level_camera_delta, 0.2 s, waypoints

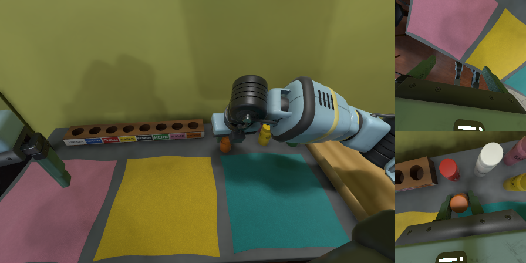R 88 378 378, -6 91 42, 99 0 12, 37. L -267 245 134, 0 100 0, 94 0 35, 110. Base. Head -20 43. Camera 424, 0 68 73, 100 0 0

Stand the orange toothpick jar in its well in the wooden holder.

R500500500500500500491 E500501
